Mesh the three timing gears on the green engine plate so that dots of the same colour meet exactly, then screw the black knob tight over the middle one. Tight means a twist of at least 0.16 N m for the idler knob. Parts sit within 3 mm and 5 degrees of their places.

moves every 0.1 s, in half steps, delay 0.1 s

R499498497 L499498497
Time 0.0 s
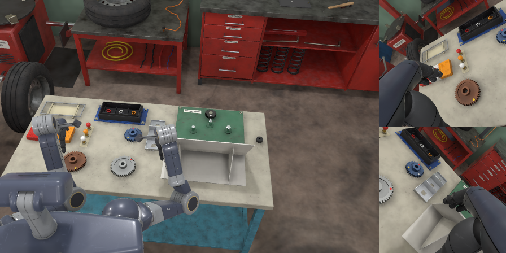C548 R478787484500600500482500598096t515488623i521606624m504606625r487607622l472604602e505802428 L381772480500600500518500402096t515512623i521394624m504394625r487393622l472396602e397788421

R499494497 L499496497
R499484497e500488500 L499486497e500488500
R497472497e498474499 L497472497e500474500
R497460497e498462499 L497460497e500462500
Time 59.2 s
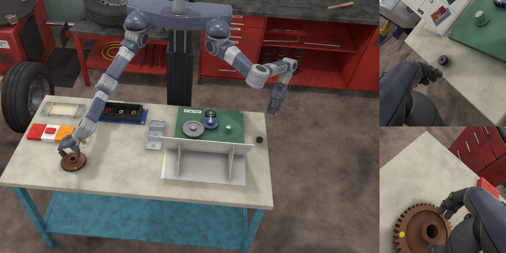C548 R366843513500600500400500509049t515515624i524579625m506579626r490540566l478539559e404791590 L626826597500600500544500590096t515512623i521394624m504394625r487393622l472396602e589755571

R499522502t500505500m500495500
Rt500504500i500495500m500495500
R499502504t500504500i500495500m500495500
Rt500504500m500495500
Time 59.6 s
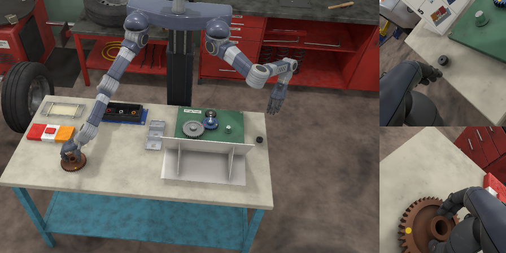C548 R366849513500600500400500509037t515520625i524572625m506572626r490540566l478539559e405792590 L626826597500600500544500590096t515512623i521394624m504394625r487393622l472396602e589755571

Rt500501500i499500500m500499500
Rt500512498i499495499m500494498r500500499l500500499
Rt502524493i498489497m500489495r500500497l501500497
Rt503533489i498484496m499484494
Rt503531489i498484496r500500497
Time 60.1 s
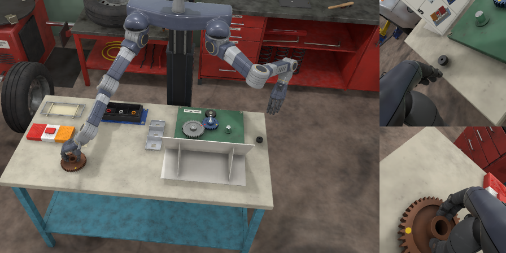C548 R366849513500600500400500509032t515523624i524571625m506570625r490540564l479539558e405792590 L626826597500600500544500590096t515512623i521394624m504394625r487393622l472396602e589756571

Rt503531489i498483496m499483494r500500497l501501497
R499492502
R499482502i498483495r500500497
R499458502r500500497l500500498
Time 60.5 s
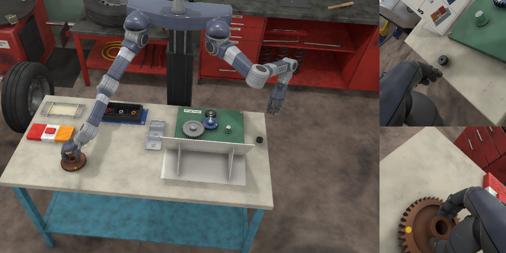C548 R366849513500600500400500509031t515524624i524570625m505570625r491540561l479540554e405792590 L626826597500600500544500590096t515512623i521394624m504394625r487393622l472396602e589756571

R499432502
R499410502
R499406502t502531489r499501498l500501498e481470494
R499422504
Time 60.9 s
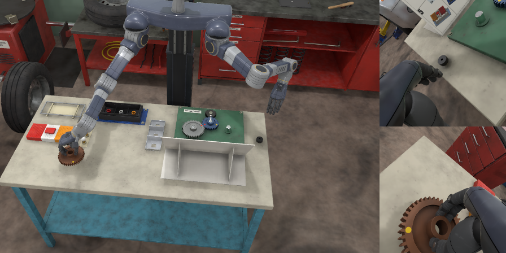C548 R366834513500600499400500509031t515524624i524570625m505569625r491540558l479540553e403790590 L626826597500600500544500590096t515512623i521394624m504394625r487393622l472396602e589756571

R501444503
R499470502r500502499l500501499
R499488502
hold
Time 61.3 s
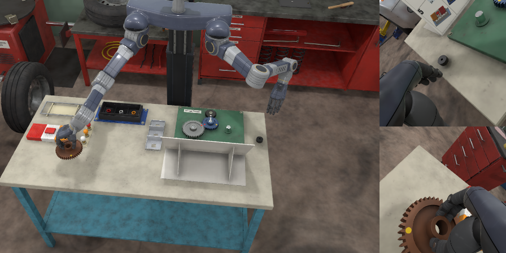C548 R366824513500600499400500509031t515524624i524570625m505569625r490541556l478541551e400786589 L626826597500600500544500590096t515512623i521394624m504394625r487393622l472396602e589755571

hold
R520498510500484500500 L494492486500496500500
R543498517500468500500 L485486466500492500500
R568498525500452500500 L473484439500486500500
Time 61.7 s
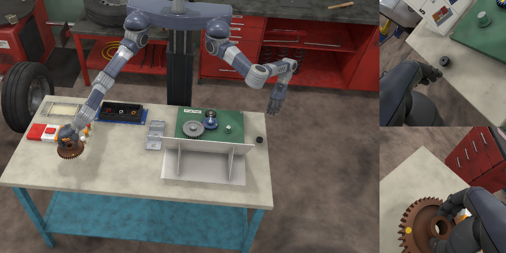C548 R370824515500600500400500497031t515524624i524570625m505569625r490542556l478542551e399791593 L625825593500600500541500591096t515512623i521394624m504394625r487393622l472396602e586754568

R587498531500440500500 L463486417500480500500e430438462
R598498535500434500500e497552564 L458490407498476499500e421432465
R598496535500432500500e498544560 L458492405498476499500e413456469
R598498535501430498500e502538555 L460492406500478500500
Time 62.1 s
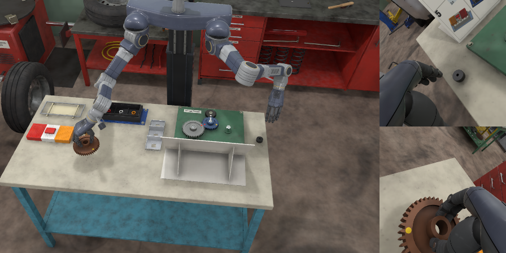C548 R390824522499600499413499451031t515524624i524570625m505569625r490542556l478542551e398803607 L617823573500600500525500597096t515512623i521394624m504394625r487393622l472396602e570743561

R598498535501430498500e505534550 L461492408500478500500e405486477
R598498535500432500500e507528544 L467494425498482499500
R599498533500432500500e507524538 L476496449498486499500
R599496533501432498500e507518531 L489496474
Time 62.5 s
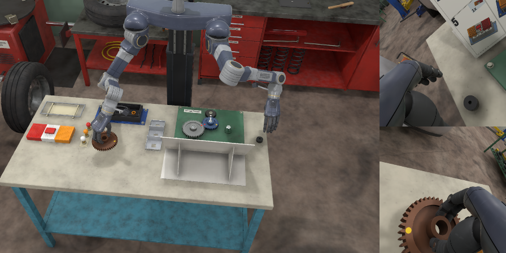C548 R409824528500600500443499418031t515524624i524570625m505569625r490542556l478542551e399808615 L610822557500600500513500599096t515512623i521394624m504394625r487393622l472396602e556741557

R598496535501432498500e506514527 L497498495500498500500
R598498535500432500500e504510520
R598498535500432500500e500506513 L501500503
R598498535501432498500e499500504
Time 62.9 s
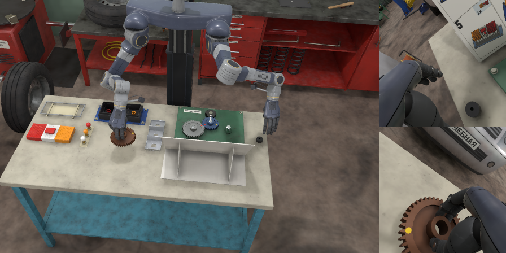C548 R431824535500600499491499400031t515524624i524570625m505569625r490542556l478542551e401812622 L609822555500600500511500599096t515512623i521394624m504394625r487393622l472396602e552740557

R597498532501432498500e497496495
R597498532500432500500e496492486
R599498533500432500500e495488475
R599498533500432500500e496484465
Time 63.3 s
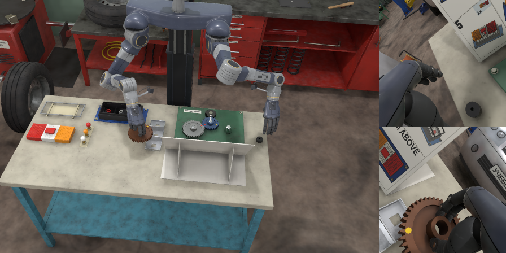C548 R452824543499600499542500409031t515524624i524570625m505569625r490542556l478542551e401812621 L609822555500600500511500599096t515512623i521394624m504394625r487393622l472396602e552740557

R597498530501432498500e499482456
R597498530501432498500e505478445
R598498528501432498500e512474435
R599496525500432500500e521470427
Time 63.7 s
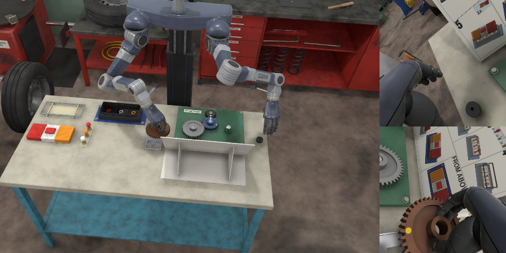C548 R474824549500600500581500442031t515524624i524570625m505569625r490542556l478542551e401808612 L609822555500600500511500599096t515512623i521394624m504394625r487393622l472396602e552740557

R600496523500432500500e533466422
R602496523501432498500e545464422
R602496523501434498500e558464422
R600496521501434498500e572462424
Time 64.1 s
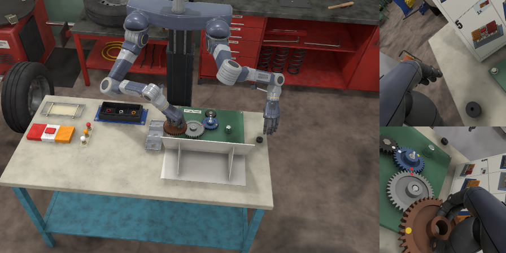C548 R496824555500600500600500490031t515524624i524570625m505569625r490542556l478542551e408801596 L609822555500600500511500599096t515512623i521394624m504394625r487393622l472396602e552740557

R601498519500432500500e585458428
R601498519500432500500e599456437
R597496520501436498500e606456449
R578494518499448497500e592464466
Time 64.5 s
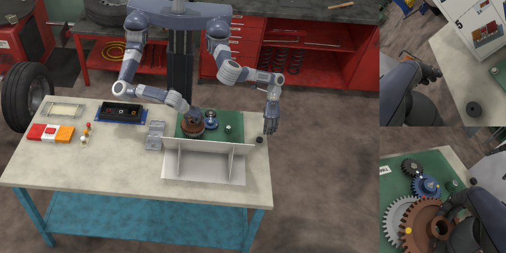C548 R520824559499600501589500545031t515524624i524570625m505569625r490542556l478542551e432789578 L610822555500600500511500599096t515512623i521394624m504394625r487393622l472396602e552740557

R555496513499462497500e571472480 L497498503
R527496508499480497500
hold
R496496501500500500500
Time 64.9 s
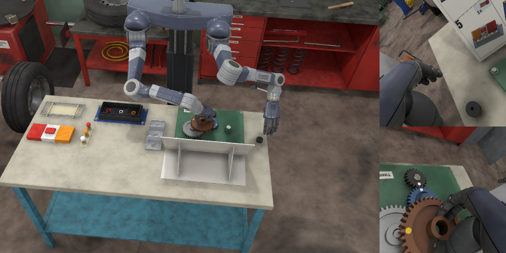C548 R528824561500600500579500561031t515524624i524570625m505569625r490542556l478542551e442786575 L610822555500600500511500599096t515512623i521394624m504394625r487393622l472396602e552740557

R496498501
hold
B500501500
B498508500
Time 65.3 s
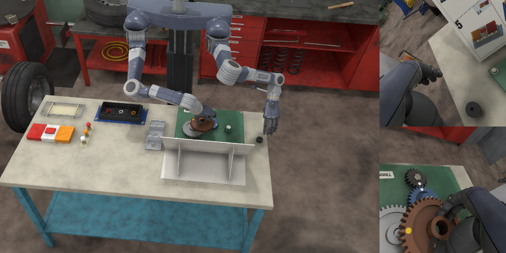C548 R528824561500600500579500561031t515524624i524570625m505569625r490542556l478542551e442785575 L610822555500600500511500599096t515512623i521394624m504394625r487393622l472396602e553740557

B493520500
Rt502531489i497483495m501485494r500501499 B489533499
B486543499
B484550500
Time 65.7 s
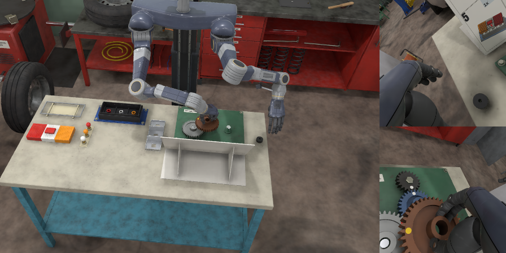C548 R537824563501600500580499560031t515524624i524570625m506569625r490543556l478542551e450786577 L619821557500600500511500599096t515512623i521394624m504394625r487393622l472396602e560740559

B483551500
B484546499
B487537499
B492526500
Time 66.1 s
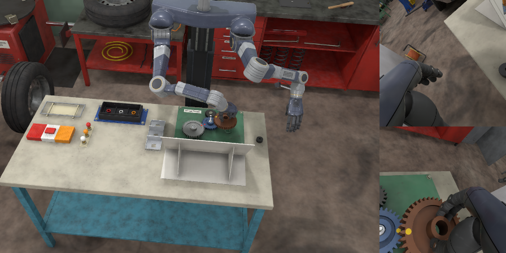C548 R561824568499600500580500560031t514524624i523570625m507570625r490543556l478542551e472785582 L642822562499600500511500599096t515512623i521394624m504394625r487393622l472396602e582740563

B496512500
hold
hold
hold
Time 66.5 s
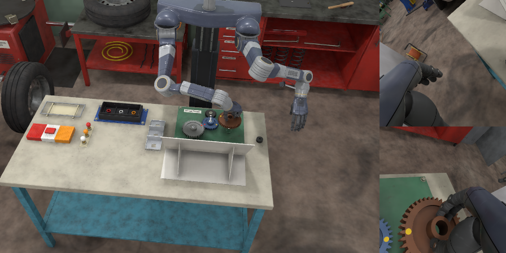C548 R565824568500600500580500560031t514523624i523570625m507570625r490543556l478542551e478786584 L646822563500600500511500599096t515512623i521394624m504394625r487393622l472396602e589739565

hold
hold
hold
hold
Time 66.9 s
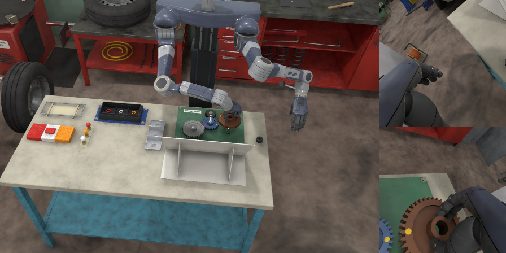C548 R565824569500600500580500560031t514523624i523570625m507570625r490543556l478542551e479785584 L647822563500600500511500599096t515512623i521394624m504394625r487393622l472396602e589740565

hold
hold
R499514502
R502530501
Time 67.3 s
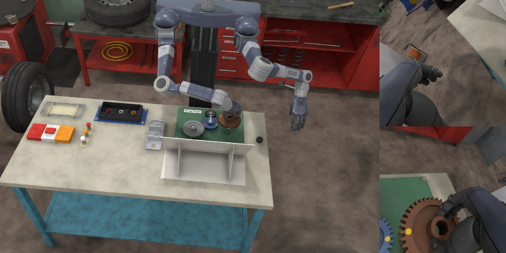C548 R565825568500600500580500560031t514523624i523570625m507570625r490543556l478542550e479786584 L646822563500600500511500599096t515512623i521394624m504394625r487393622l472396602e589740565

R502536501
R500532500
R497520501t504532489i498483495
hold
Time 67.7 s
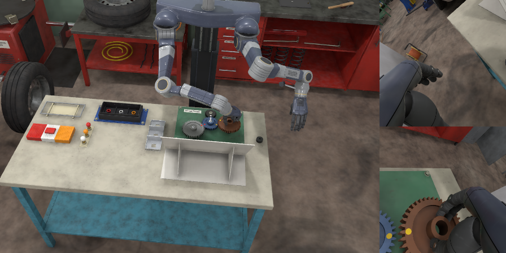C548 R565832568500600500580500560031t514523624i523570625m507570625r490543556l478542550e480788585 L646822563500600500511500599096t515512623i521394624m504394625r487393622l472396602e589740565

R499498504
hold
hold
R499500502
R499504502
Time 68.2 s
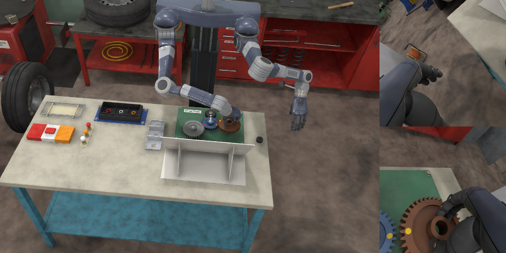C548 R565833568500600500580500560031t515523624i524570625m507570625r490543556l478542550e480789586 L646822563500600500511500599096t515512623i521394624m504394625r487393622l472396602e589740565

R499510502500502500500
R499516502
R499520504
R497522503
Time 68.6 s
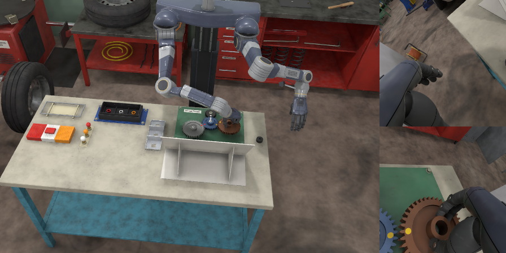C548 R566836568500600500580500560031t515523624i524570625m507569625r490543556l478542550e480790586 L646822563500600500511500599096t515512623i521394624m504394625r487393622l472396602e589740565

R499522504
R499520502
R499516504
R499510504
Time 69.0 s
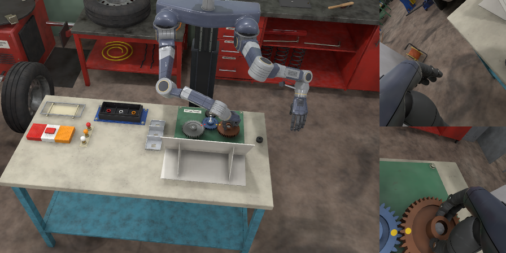C548 R565842568500600500580500560031t515523624i524570625m507569625r490543556l478542550e481792587 L646822563500600500511500599096t515512623i521394624m504394625r487393622l472396602e589740565

R499504504
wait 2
R499500504t503525493i498487497m499489497
Rt501509498i499496499m500496499
R499498502t500499500i500501500m500501500
Rt500498500i500502500m501502500
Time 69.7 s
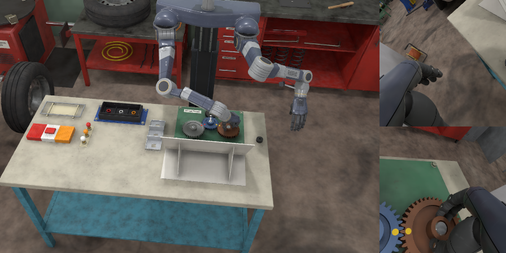C548 R566843568500600500580500560034t515522625i524570625m506570626r490543556l478542550e481793588 L646822563500600500511500599096t515512623i521394624m504394625r487393622l472396602e589740565

Rt500498500i500503500m500503500
R497494501t500497500i500504500m500504500
R497478503t500492500i500508500m500508500r500498504l500499503e496488492
R499460502t500494500i500505500m500506500r500499503e495482488
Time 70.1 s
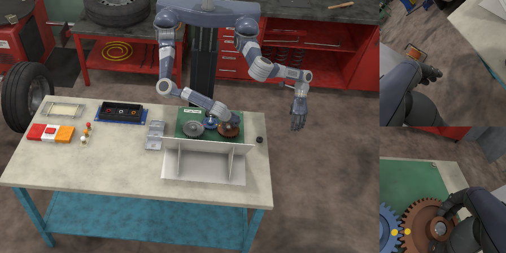C548 R566841568500600500580500560043t515517625i524575625m507575626r490542556l478541551e480792587 L646822563500600500511500599096t515512623i521394624m504394625r487393622l472396602e589740565

R504438499500506500500t500497500i500503500r500498507l501498506e498476485
R516424497500514500500t500503500i500498500m500498500r500499504l500499503e503472484
R539432489500530500500e515472486
R564454482500546500500r500500502l500500502e530478491
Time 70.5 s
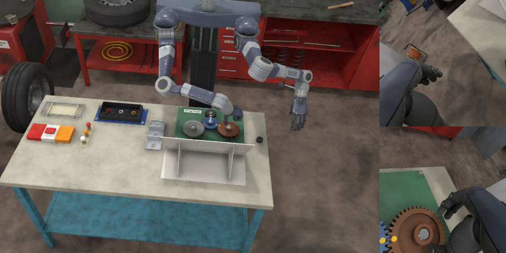C548 R568828567500600500585500553047t515515625i524577625m507578626r490540562l478540556e480788585 L646822563500600500511500599096t515512623i521394624m504394625r487393622l472396602e589740565

R578476478500556500500e539482495
R585490476498562499500r500500502e545484497
R586498474498564499500r500500502l500500502
R586500472499564497500
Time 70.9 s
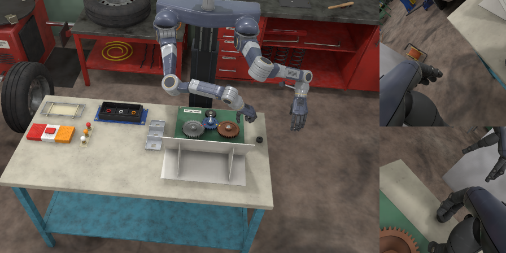C548 R588824561499600501600501507044t515517625i524576625m507576626r490540564l478539558e491782583 L646822563500600500511500599096t515512623i521394624m504394625r487393622l472396602e589740565

R586506474499564497500r500500502
R581514477498560499500l501500501
R562534484498548499500
R539550489498532499500
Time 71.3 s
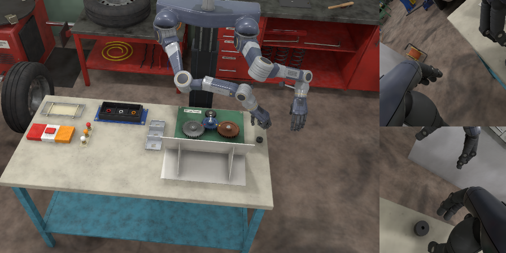C548 R606827556500600501594500465044t515517625i524576625m507576626r490540566l479539560e506779587 L646822563500600500511500599096t515512623i521394624m504394625r487393622l472396602e589740565

R518552495498516499500
R504542499498506499500
R497524501
hold
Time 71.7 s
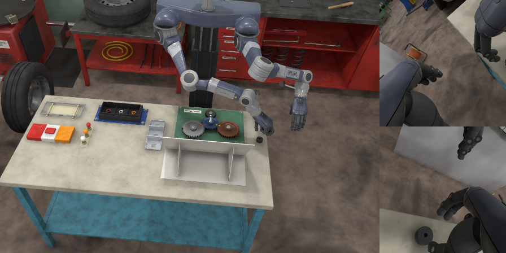C548 R608836555500600501591500458044t515517625i524576625m507576626r490540566l479539560e510781590 L646822563500600500511500599096t515512623i521394624m504394625r487393622l472396602e589740565

R497500501498500499500
R497498501
R497500501e501492498
R497510501
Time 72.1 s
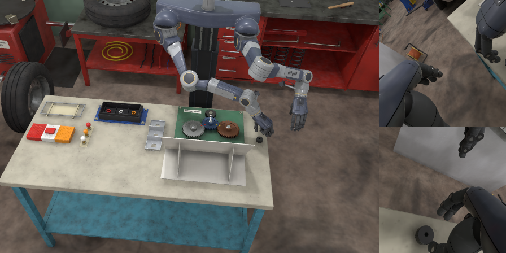C548 R608837555500600500591500458044t515517625i524576625m507576626r490540566l479539560e510781590 L646822563500600500511500599096t515512623i521394624m504394625r487393622l472396602e589740565

R496522501
R495538503
R496546501
R497546501
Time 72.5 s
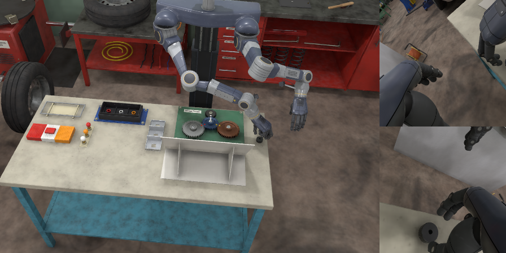C548 R608844554500600500591500458044t515517625i524576625m507576626r490540566l479539560e511783591 L646822563500600500511500599096t515512623i521394624m504394625r487393622l472396602e589740565

R499540504t500505500i500496500m500495500
R497526503t500506500i500495500m500494500
R497514503i500495500m500494500
R497504501t500505500i500495500m500494500
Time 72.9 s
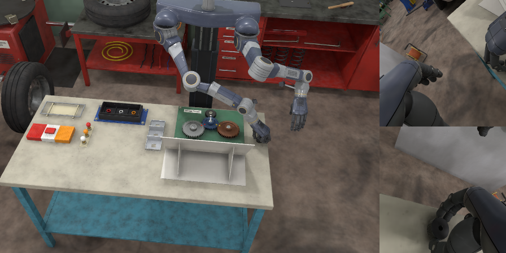C548 R608851554500600500591500458035t515522625i524572625m507571626r490540566l479539560e512785593 L646822563500600500511500599096t515512623i521394624m504394625r487393622l472396602e589740565

Rt500505500i500495500m500494500
Rt500500499i500495500m500497500
Rt500506499i499498500m499497499r500500499
Rt501516496i499494498m499493497r500500497l500500498
Rt502526492i498491497m499489495
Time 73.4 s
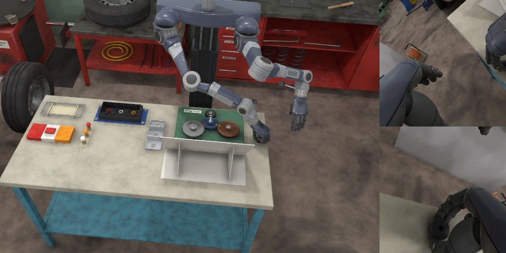C548 R608851554500600500591500458031t515522625i524568626m507568626r490540566l479539560e513785594 L646822563500600500511500599096t515512623i521394624m504394625r487393622l472396602e589740565

Rt503527491i499488496m500488495r500500497l500500497
Rt502526492m500487495r500500497
Ri498487496l501500498
R499494504r500500497l501501498
